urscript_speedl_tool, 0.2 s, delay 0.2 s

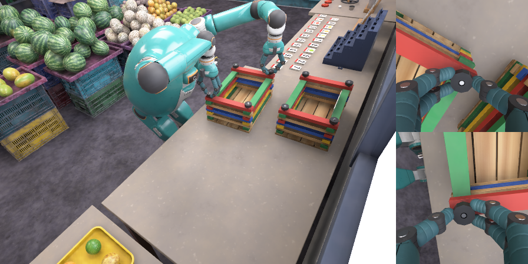R -13 629 896, 0 100 0, 82 0 -57, 20, tips 0 -18 145, 12 19 146, -12 19 146. L 282 629 1032, 0 100 0, 100 0 -8, 20, tips 0 20 145, 12 -17 146, -12 -17 146. Base. Camera 1585, -7 69 72, 99 10 0

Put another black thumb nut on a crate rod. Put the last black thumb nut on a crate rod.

speedl(in_tool([0.002, 0.000, 0.001, 0.00, 0.01, 2.08]), a=5) # right
rq_move(246) # right
set_thumb([0.000, 0.007, -0.004]) # right
set_index([0.000, -0.008, -0.004]) # right
set_middle([0.000, 0.000, 0.000]) # right
speedl(in_tool([-0.006, -0.003, 0.001, -0.02, 0.01, 2.16]), a=5) # left
rq_move(244) # left
set_thumb([0.000, -0.006, -0.001]) # left
set_index([0.000, 0.006, -0.002]) # left
set_middle([0.000, 0.000, 0.000]) # left
set_base([0.000, 0.000, 0.00])
